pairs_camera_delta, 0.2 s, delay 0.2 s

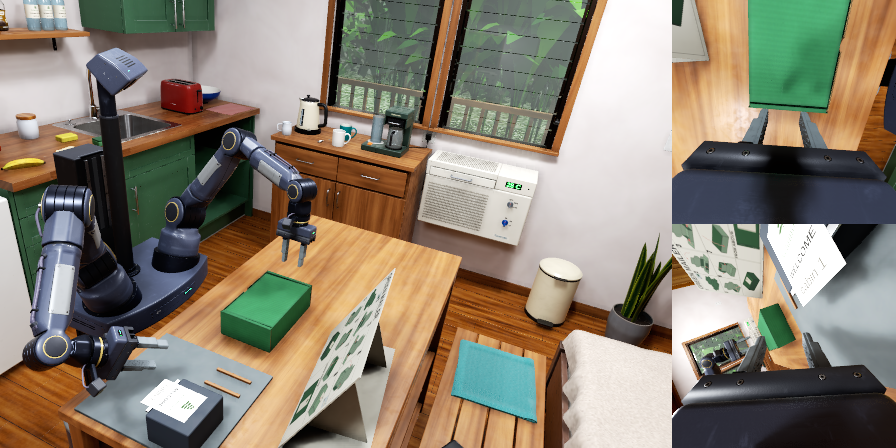R -407 295 1062, 66 23 72, -55 80 24, 52. L -133 110 1441, -15 93 33, -91 -26 32, 44. Base. Camera 899, 10 -89 -44

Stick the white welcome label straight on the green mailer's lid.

R: position x=-24 y=+40 z=-68 rotation rx=+12.5 ry=+9.9 rz=+5.4 | L: position x=+14 y=-6 z=+13 rotation rx=-0.6 ry=+0.1 rz=+0.0 | base forward=+0 left=+0 turn_left=+0.0
